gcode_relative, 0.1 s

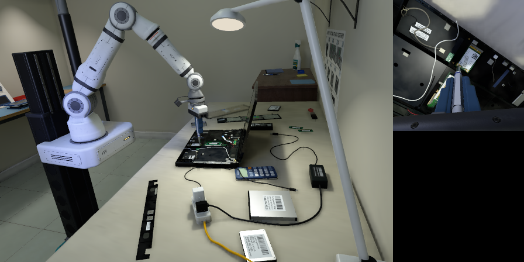R 507 218 92, 0 0 -100, -75 67 0, 11. Base. Camera 962 -798 505, -39 85 -35, 92 39 -9

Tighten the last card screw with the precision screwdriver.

G91 G1 X-1.6 Y0.5 Z0.0 A0.0 B0.0 C12.7 S0.0
